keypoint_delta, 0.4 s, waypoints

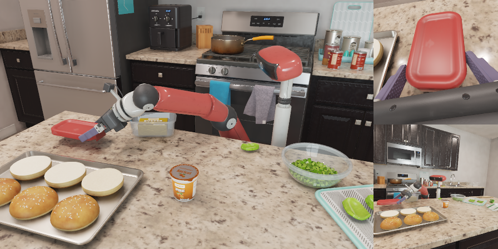R -307 406 862, -83 54 13, 16 0 99, 100. Camera 1369, 0 41 91, 100 0 0

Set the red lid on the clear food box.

R603439544507486496476488454
